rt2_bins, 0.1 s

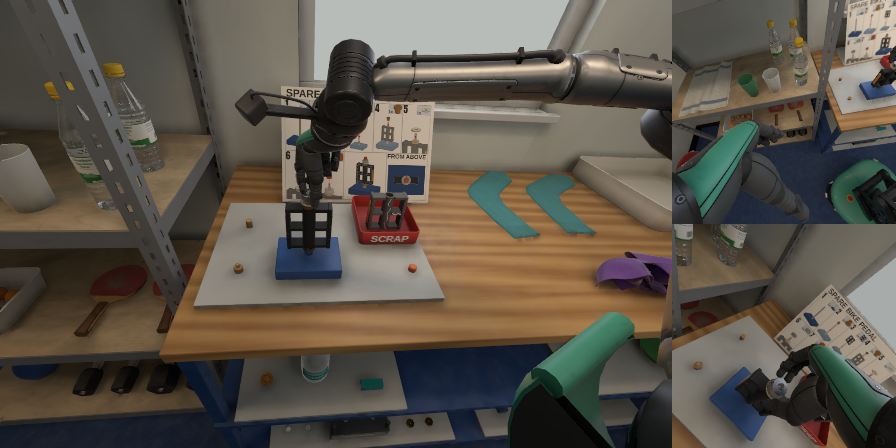R 517 -212 1027, -1 0 -100, 98 -17 -1, 31, tips 15 24 125, 24 70 126, 6 70 126, -10 39 64, -21 38 58. L 401 346 1209, -31 -29 -91, -95 13 29, 96, tips 15 12 123, 21 -106 124, 4 -106 125, -13 -107 122, -28 -104 102. Base. Head -28 32. Camera 142 -42 1290, 67 -40 -63, -47 -88 7

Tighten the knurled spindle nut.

0 128 129 128 128 128 165 171 128 128 128 128 128 128 128 128 128 128 128 128 128 128 128 128 128 128 128 128 128 0 128 128 128 128 128 128 128 128 128 128 128 128 128 128 128 128 128 128 128 128
